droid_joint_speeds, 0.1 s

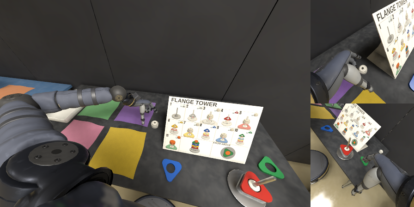R joints 50 110 -55 102 137 -68 -54, 350 -475 223, -12 12 -99, 71 70 -1, 96, tips 16 -12 123, 24 106 124, 7 106 125, -10 41 66, -22 39 59. L joints 49 85 -60 123 84 -41 39, 447 264 132, -11 -44 -89, -99 14 5, 71, tips 15 13 123, 15 -104 124, 7 -44 74, -10 -40 66, -21 -39 60. Torso joints 687. Base. Head 30 42. Camera 122 42 586, 64 37 -67, 50 -87 0

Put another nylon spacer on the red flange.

[0.01, 0.01, -0.01, 0.01, 0.01, 0.00, -0.01, 0.00, 0.000, 0.000, 0.000, 0.000, 0.000, 0.000, 0.000, 0.000, 0.000, 0.000, 0.000, 0.000, 0.000, 0.000, 0.000, -0.16, -0.27, -0.10, -0.31, -0.41, 0.26, 0.08, 0.26, 0.000, 0.000, 0.000, 0.000, 0.000, 0.000, 0.000, 0.000, 0.000, 0.000, 0.000, 0.000, 0.000, 0.000, 0.000, 0.001, 0.000, 0.000, 0.00, 0.00, 0.00]
